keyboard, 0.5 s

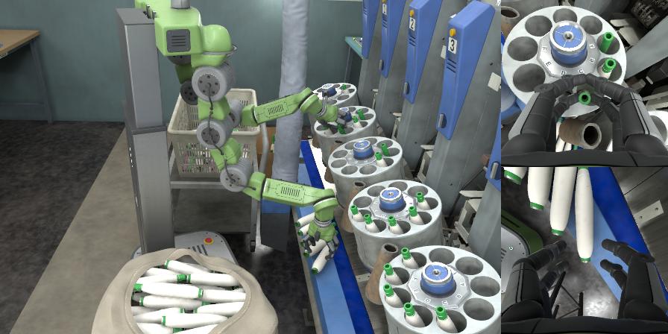R 295 1019 1159, 9 98 15, 86 0 -50, 52, tips 18 -34 146, 18 34 147, -18 34 147, -18 -34 147. L 394 678 1558, 67 55 49, 73 -37 -58, 0, tips 18 7 143, 18 -3 142, -18 -14 146, -18 15 146. Base. Camera 1566, 2 50 87, 100 -3 0

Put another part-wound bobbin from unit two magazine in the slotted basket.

L> a14 r87 w2 k2 e1 j6 z6 thumb 0 16 9 index 0 -22 13 middle 0 -22 13 ring 0 22 13
